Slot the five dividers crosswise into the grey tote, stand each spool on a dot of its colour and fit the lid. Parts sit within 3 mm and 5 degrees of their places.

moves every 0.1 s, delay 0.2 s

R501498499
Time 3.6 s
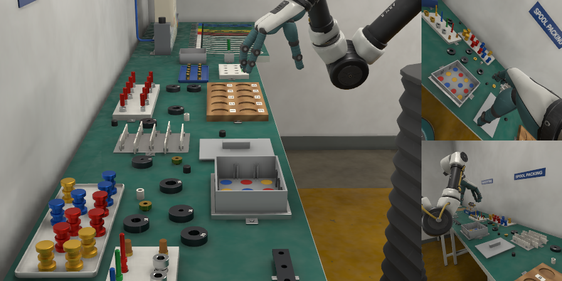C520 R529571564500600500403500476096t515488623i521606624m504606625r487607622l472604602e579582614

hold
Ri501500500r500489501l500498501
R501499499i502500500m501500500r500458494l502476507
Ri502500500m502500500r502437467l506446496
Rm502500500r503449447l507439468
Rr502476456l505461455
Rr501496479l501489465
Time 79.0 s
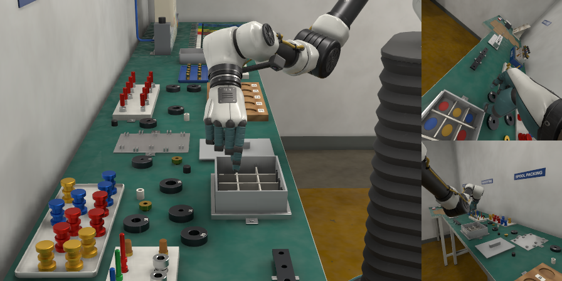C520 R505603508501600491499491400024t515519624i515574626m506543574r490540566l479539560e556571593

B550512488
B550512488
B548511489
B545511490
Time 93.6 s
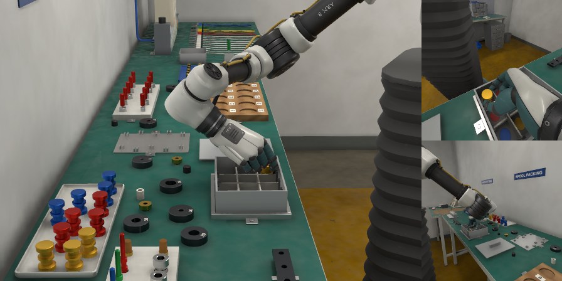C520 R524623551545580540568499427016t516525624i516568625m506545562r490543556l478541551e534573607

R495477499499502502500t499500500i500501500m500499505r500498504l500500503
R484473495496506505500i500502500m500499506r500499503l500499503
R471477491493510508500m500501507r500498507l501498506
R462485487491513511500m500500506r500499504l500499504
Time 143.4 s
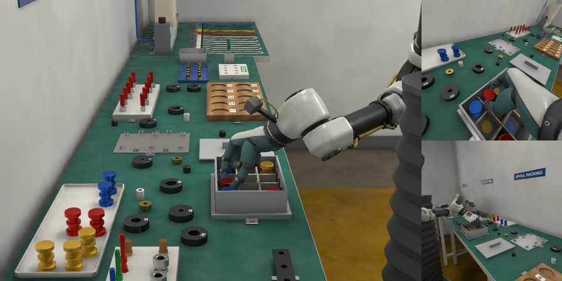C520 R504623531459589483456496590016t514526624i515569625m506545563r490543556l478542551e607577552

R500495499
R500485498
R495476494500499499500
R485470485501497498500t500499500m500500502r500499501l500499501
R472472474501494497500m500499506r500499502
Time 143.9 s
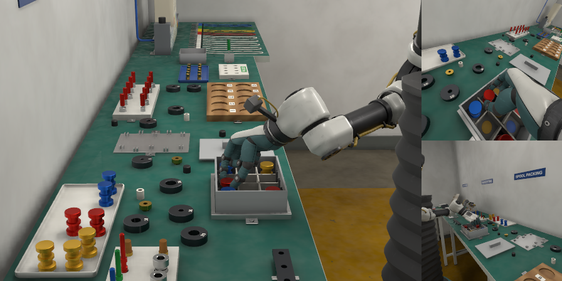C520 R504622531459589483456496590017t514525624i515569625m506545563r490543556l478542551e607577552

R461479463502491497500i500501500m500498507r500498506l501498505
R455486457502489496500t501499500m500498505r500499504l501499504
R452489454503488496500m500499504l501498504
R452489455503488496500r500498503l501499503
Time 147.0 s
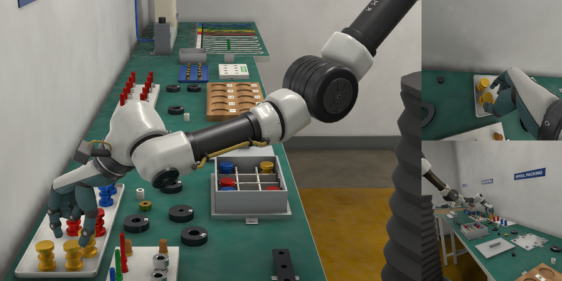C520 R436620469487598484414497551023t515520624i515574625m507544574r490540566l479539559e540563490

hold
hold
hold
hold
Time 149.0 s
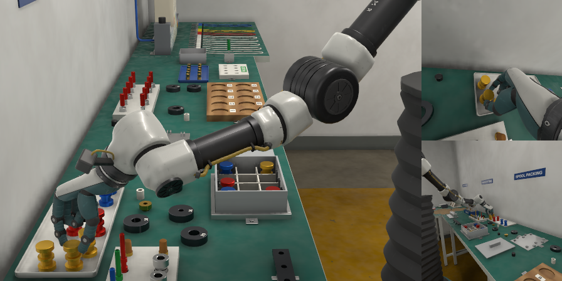C520 R437623469487598484414497551014t515526624i515566625m507544572r490540564l479539558e540563490

R501464500m500500497r500500497
R504457503m500500497r500500497l500500498
R512454512501502500500m500500497r500500497l500500498
R521456522501504500500
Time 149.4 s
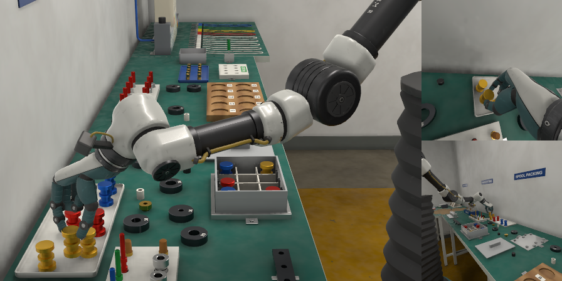C520 R437614469486598483414497552014t515526624i516566625m507544569r490540561l479540555e542564490

R530460531500506500500m500500497r500501498l500501498
R535468538500508500500
R540482543500509499500m500500497r500501498
R542494546500509499500
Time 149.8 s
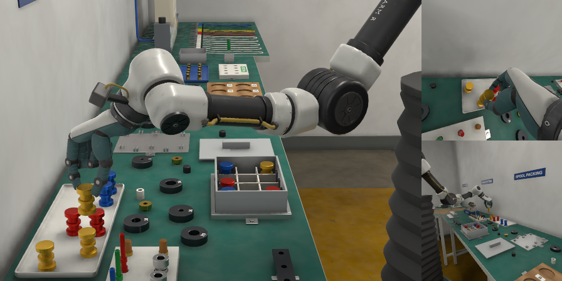C520 R445598477485598484417496556014t515526624i516566625m507544565r490540558l479540552e546570495

R543502546500509499500m500501498r499501499l500501499
R544504546501510500500
R544504547501510500500
R544505546500510500500r500502499
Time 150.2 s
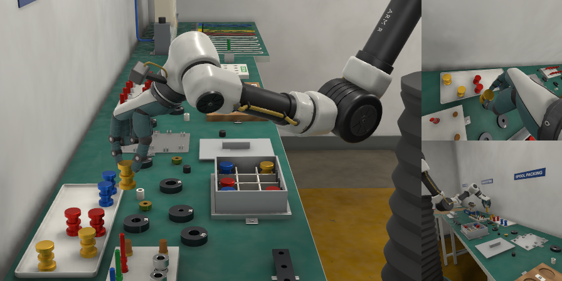C520 R460596494484598486424497565014t515526624i516566625m507544563r490541556l478541551e556578508

R543504546500510500500
R543504547500510499500
R543504547501509499500
R543504546501509499500
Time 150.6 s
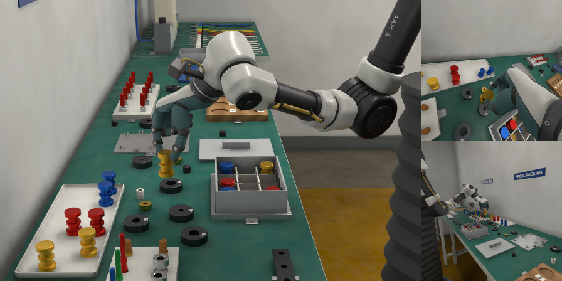C520 R476598512482598488433497575014t515526624i516566625m507545562r490543556l478542551e569583526

R542504545501509500500
R541504545500510500500
R538504542500509500500
R533505536500508499500
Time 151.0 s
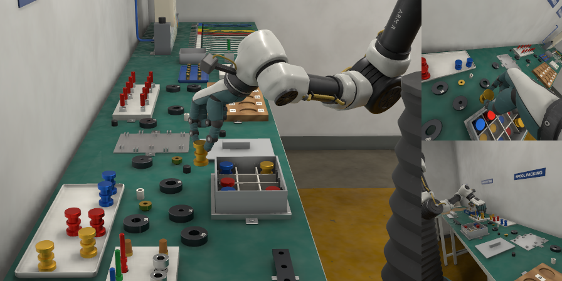C520 R492600530481598491443496582014t515526624i516566625m507545562r490543556l478542551e580578551

R523508523
R513511511500503499500
R505510502
R501507499
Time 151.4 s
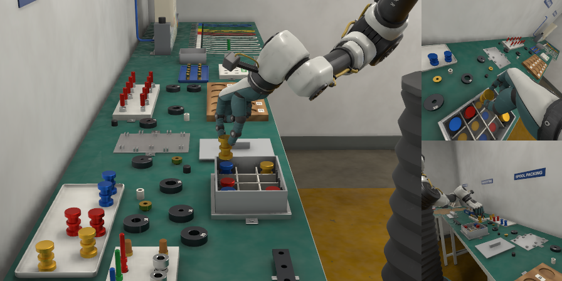C520 R504603542481598492450497586014t515526624i516566625m507545562r490543556l478542551e585558577

hold
hold
hold
hold
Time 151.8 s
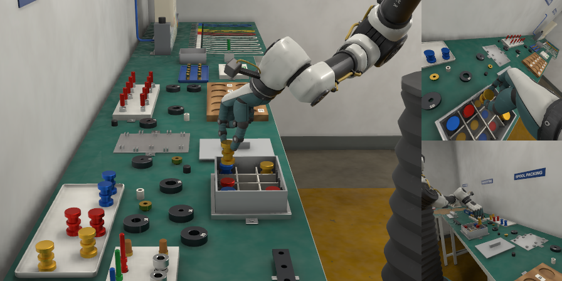C520 R504606543481598492451497587014t515526624i516566625m507545562r490543556l478542551e587559577

hold
R499499497
R498499496
hold
hold
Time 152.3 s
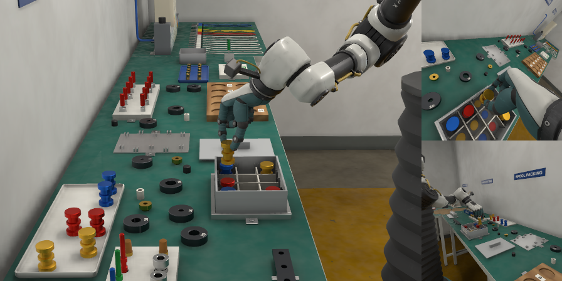C520 R504606543481598492451497587014t515526624i516566625m507545562r490543556l478542551e587559577

hold
R500506499499501500500
R500514499499502501500t502512497
R500524499499502501500
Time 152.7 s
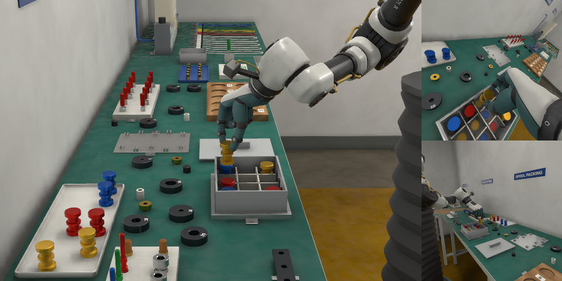C520 R504606542481598492451497587014t515526624i516566625m507545562r490543556l478542551e587561576

R500529499
R500529499
R500526498
R500519498
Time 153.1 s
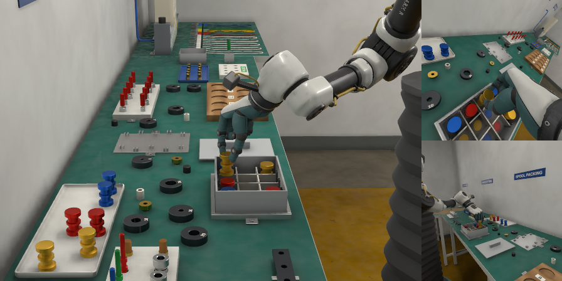C520 R504614543480598492453498588014t516527624i516566625m507545562r490543556l478542551e592567570

R500512498
R499505499500500500500
hold
R500499499
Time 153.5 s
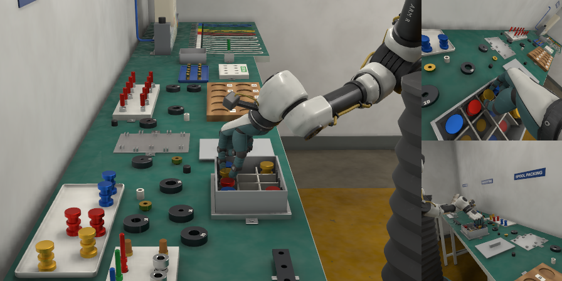C520 R504622543480598492453498588014t516527624i516566625m507545562r490543556l478542551e596571564

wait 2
Rt500506499i500495499
Rt499500500i500499500
Rt500498500i500502500
Rt500497500i500503500
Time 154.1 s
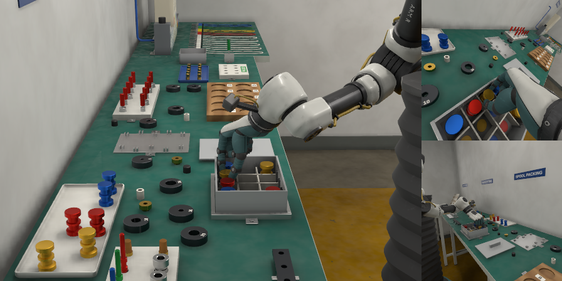C520 R504623543480598491453498588014t516526624i516566625m507545562r490543556l478542551e596571564

hold
Ri500501500
R500494499m500499505r500498504l501498502
R499484498m500499506l501497503
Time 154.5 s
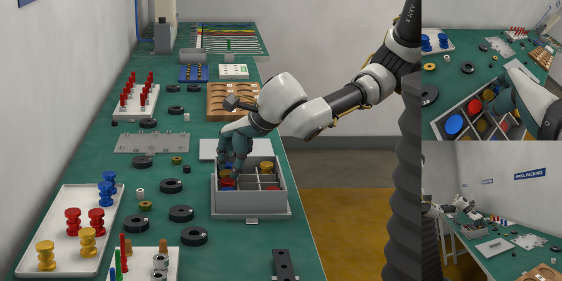C520 R504623543480598491453498588019t516523624i515570625m507545562r490543556l478542551e596571564

R493476492500498500500i500501500m499500507r500498507l500499504
R481473481499495501500t499500500m499500506r500500504l500499503
R468478469498491502500m500500505r500500503
R459487460498488503500m500499504r500500502l500500502
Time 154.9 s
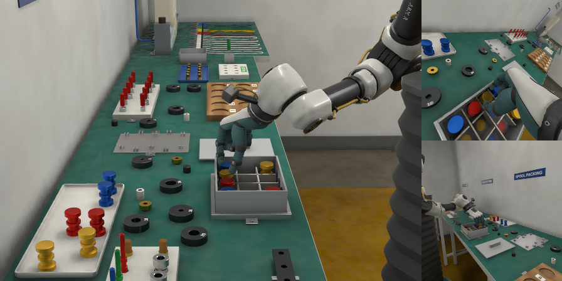C520 R502617541480598491451498587019t516523624i515570625m506544569r490541561l478540555e594570566

R455494456498486504500m500500502r500500502l501500502
R453497454498486504500m500500501r500500502
R453497454498486504500r500500502l501500502
R453498454497486503500l500500502
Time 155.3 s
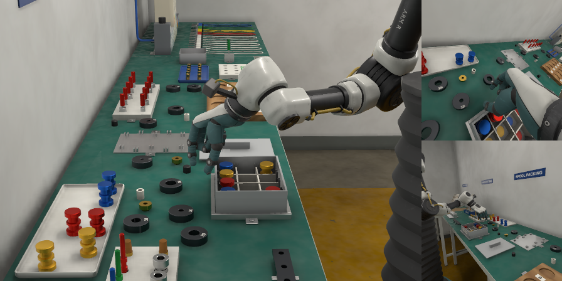C520 R487613527478596485439498579019t515523624i515571626m506543574r490541564l479539557e586577553

R453498455497486503500r500499501
R453497456497486503500
R453497455497486504500
R454497455497486504500
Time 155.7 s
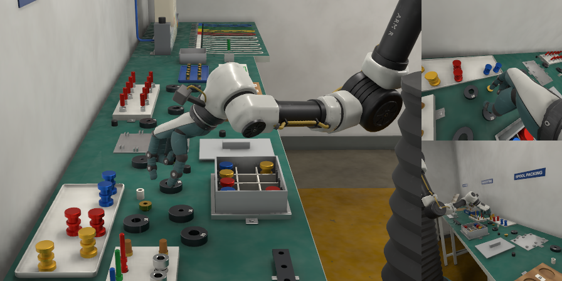C520 R469612510478595478425498567019t515523624i515571626m506543574r490540566l479539559e574582535

R454498455496486503500
R453498456496486503500
R454498456496486503500
R453497456496486503500
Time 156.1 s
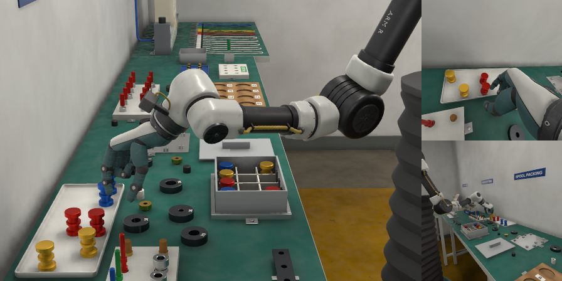C520 R451612493479593470415498552019t515523624i515571626m506543574r490540566l479539559e561581520

R455497457496487502500
R458498460496488502500
R466501468497490502500
R478506479498493501500
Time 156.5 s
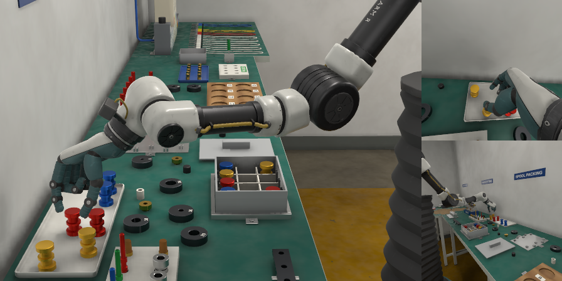C520 R434611476483591462407497536019t515523624i515571626m506543574r490540566l479539559e546572507

R490509489
R498509496499499500500
R501505500
R501501501
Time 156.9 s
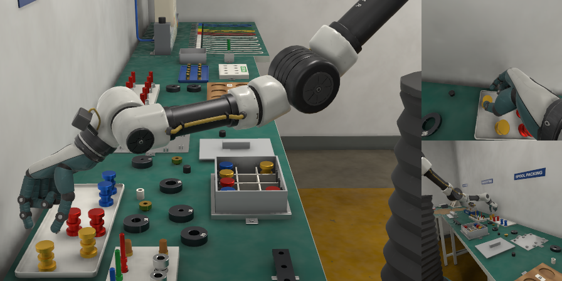C520 R425614468486590459404497528019t515523624i515571626m506543574r490540566l479539559e535561499

hold
hold
hold
hold
hold
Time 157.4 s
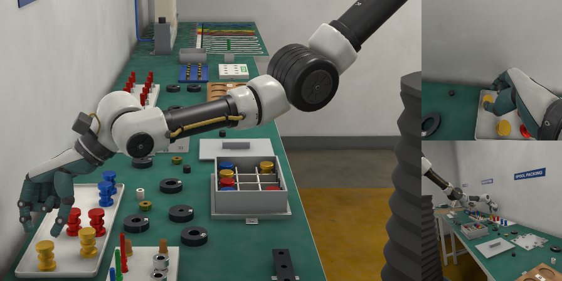C520 R425615468485590458404497528019t515523624i515571626m506543574r490540566l479539559e534560498

R503498500
R504497501
hold
R502497501
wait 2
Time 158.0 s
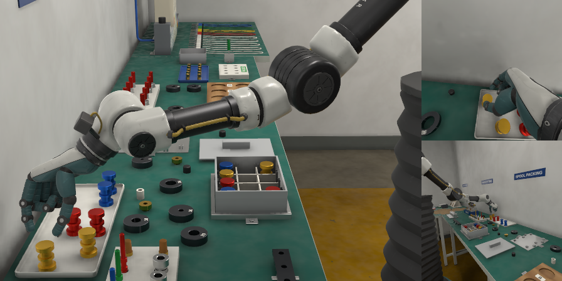C520 R426615469485590458404497528019t515523624i515571626m506543574r490540566l479539559e535561499

R501499500t500499500i499501500
R501505499t500497500i499503500
R501512499i500503500
R501517499
R501517500
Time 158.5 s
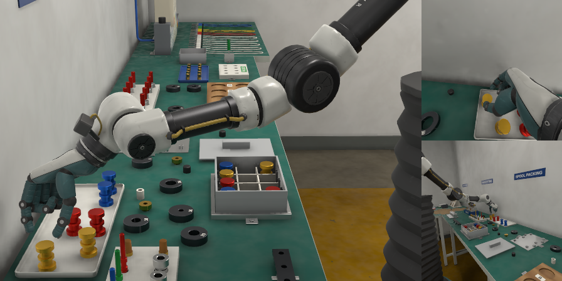C520 R426617469485590458404497528022t515522624i515573626m506543574r490540566l479539559e535561499

R502511500
hold
hold
R502498500
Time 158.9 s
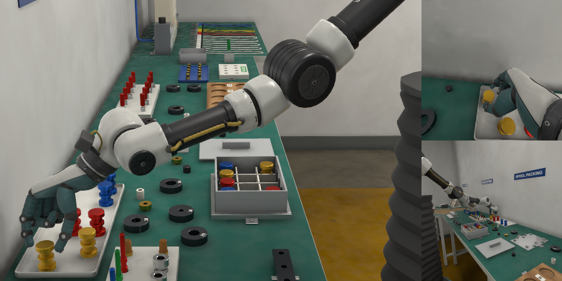C520 R425623469486590458404497528024t515520624i515574626m506543574r490540566l479539559e532558496

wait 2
Rt501506500i500495500
hold
Rt500505500i500495500
Rt500504500i500494500
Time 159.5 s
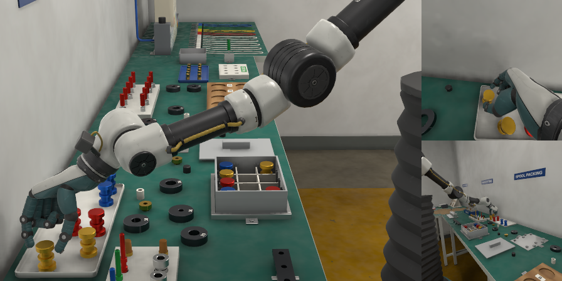C520 R425623469485590458404497528022t515521624i515573626m506543574r490540566l479539559e532558496

Rt500504500
Rt500501500i500498500
Rt500505499i500495499r500500499
Rt500509497i501491497m500500497r500500497l500500498
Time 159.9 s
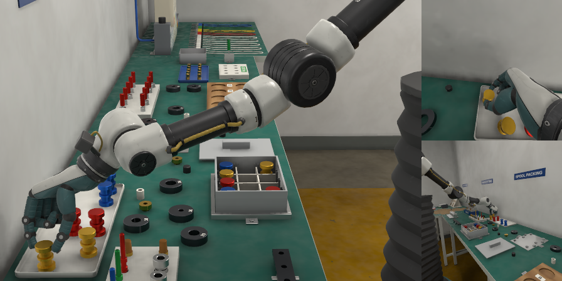C520 R425623469485590458404497528015t515526625i515568626m506543574r490540566l479539559e532558496

Rt501512497i502488497l501500497
Rm500500497r500500497
R502493500t501512497i501488497m500500497r500500497l501501497
R502484500m500500497r500500497
R504472502m500500497r500500497l500500498
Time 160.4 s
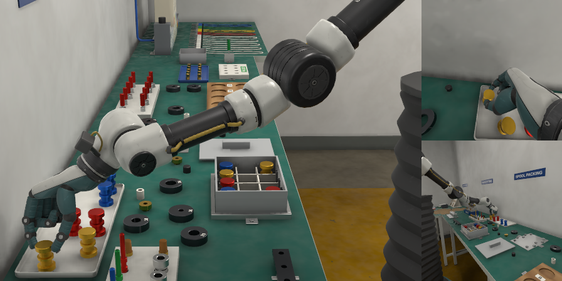C520 R425623469486590458404497528013t515527624i516567626m506544571r490540563l479539557e532558496

R510463506500501500500m500500497r500500497l500500498
R519461512500503500500
R530467519500505500500m500500497r500501498l500501498
R539475525500507500500
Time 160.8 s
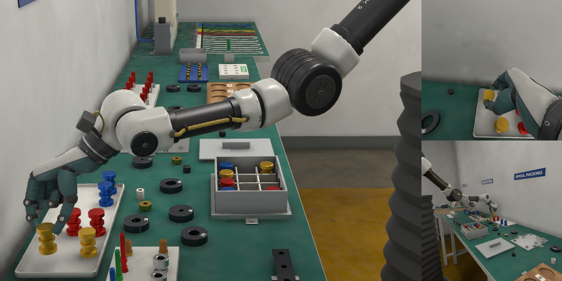C520 R427613470485590459404497529013t515527624i515567625m507544567r490540559l479540554e536563500

R546484530500509500500
R550490534500509500500m500501498r499501499l500501499
R553494535500510500500
R553496536500510500500
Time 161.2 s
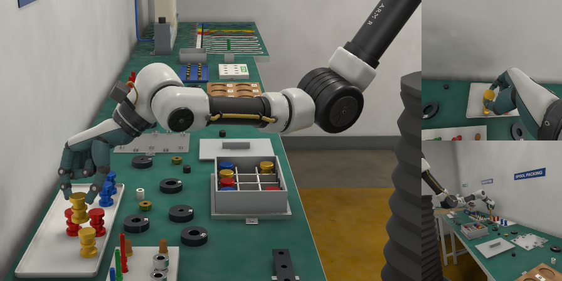C520 R441605480481590460408497538013t515527624i515567625m507544564r490541558l479541552e549574510

R553497536500510500500r500501499
R552497535500509500500
R552497535500509500500
R552498535500510499500
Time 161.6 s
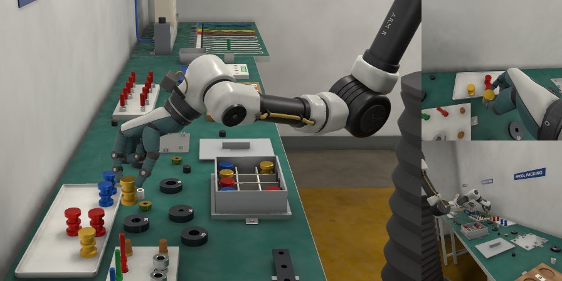C520 R461604494476590463413497549014t515527624i515567625m507545563r490542556l478542551e566582525

R553498536500510499500
R552497536500510500500
R552498535500510500500
R552498535500510500500
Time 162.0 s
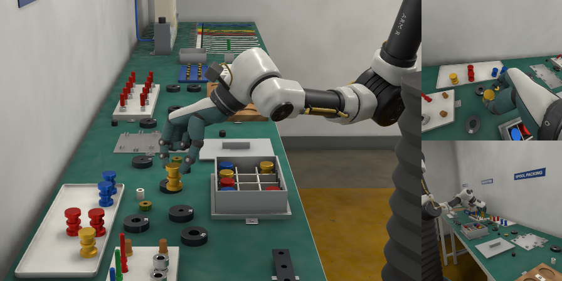C520 R480603507472590466420497560014t515527624i515567625m507545563r490542556l478542551e582582542

R551498535501510500500
R551498535501510500500
R548498532500509499500
R542500527500508499500
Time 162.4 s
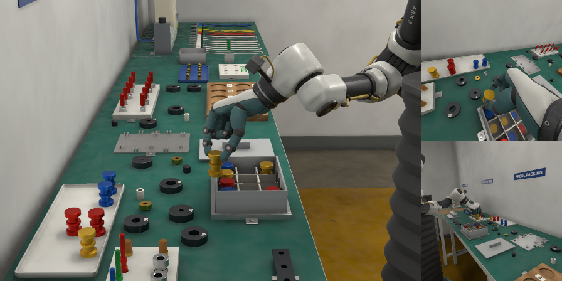C520 R500602521467590471429497570014t515527624i515567625m507545563r490542556l478542551e597573562

R530504519500506499500
R517509510
R507509503
R502507500
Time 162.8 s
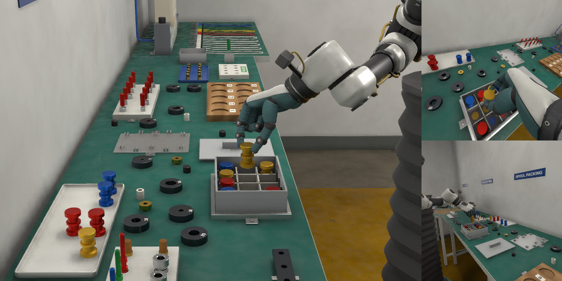C520 R514603531465590473436497576014t515527624i515567625m507545563r490542556l478542551e606557578

hold
R500501498
hold
hold
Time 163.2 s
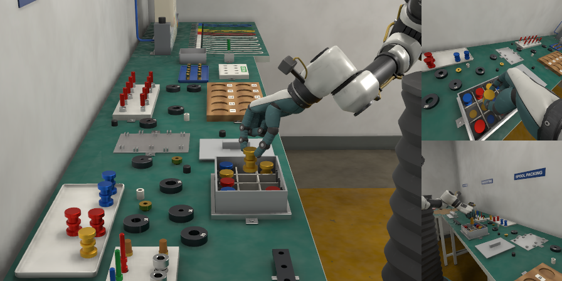C520 R515606532465590474436498577014t515527624i515567625m507545563r490542556l478542551e608556578

Rt500512497i502488497r500501499
hold
R499499498
R498500497
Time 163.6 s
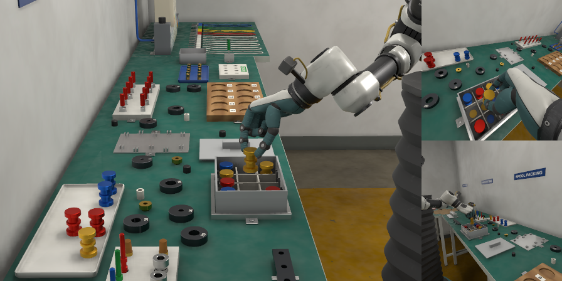C520 R515606532465590474436498577014t515527624i515567625m507545563r490542556l478542551e609557577

hold
R498500497
hold
hold
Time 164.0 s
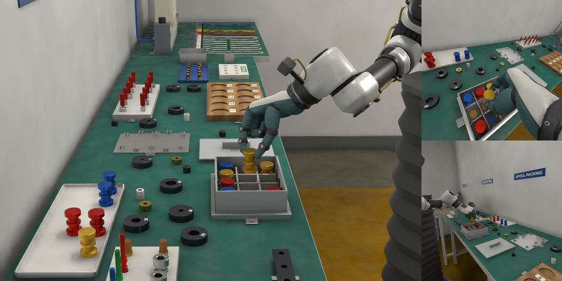C520 R515606532465590474436498577014t514527624i515567625m507545563r490543556l478542551e609558576

hold
R500506498
R501514498500501501500
R501523498
R501527498
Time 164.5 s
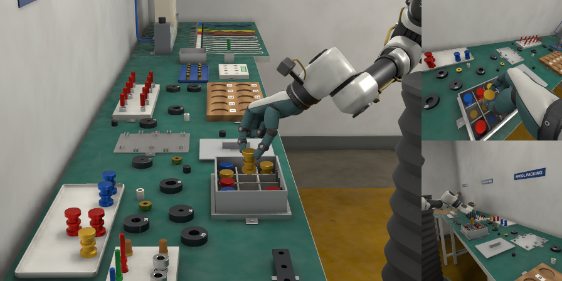C520 R515607532465590474436497577014t514527624i515567625m507545563r490543556l478542551e609558576

R500529498
R500527498
R499519498
R500512499
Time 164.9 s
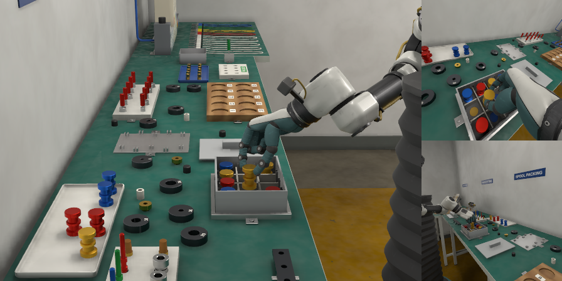C520 R515617531464590474437497577014t514527624i515567625m507545563r490543556l478542551e615565567

R500505499
hold
hold
Rt501509498i502491498
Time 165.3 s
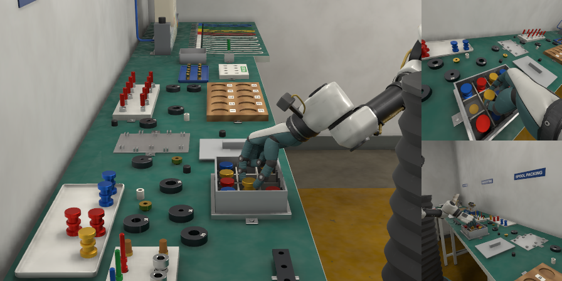C520 R515623531464590474436497577014t514527624i515567625m507545563r490543556l478542551e617567564

Rt500503499i500497499
Rt500499500i500501500
Rt500497500i500503500
Rt500497500
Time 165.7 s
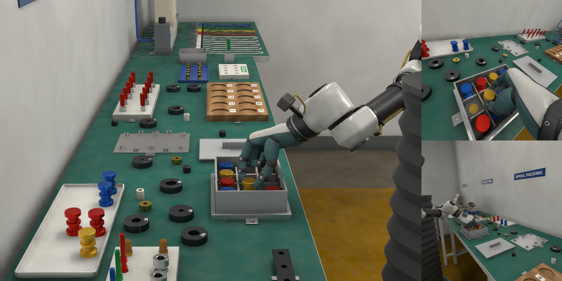C520 R515623531464590474437497577015t514527624i515568625m507545563r490543556l478542551e617567564

hold
R499497499i500501500m500499502r500499502l500500502
R499489498m500499506r500499504
R498480498500499499500m500498507r500498507l501498505
R490474495501494498500t501500500m500499507l500499503
R480474492503489497500m500500505r500500503l501497504
